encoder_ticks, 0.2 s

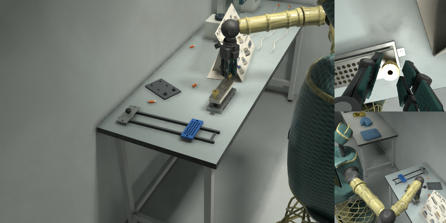R joints 109 79 68 114 -88 -85 -116, 616 -493 120, 0 0 -100, -51 -86 0, 37. Torso joints 612. Base. Camera 13 1145 1140, 41 -70 -58, -88 -47 -5
3291,2951,2817,3341,1044,1076,729,37,612,0,0,2048

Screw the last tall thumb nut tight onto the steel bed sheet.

3281,2952,2829,3340,1044,1074,461,37,611,0,0,2048
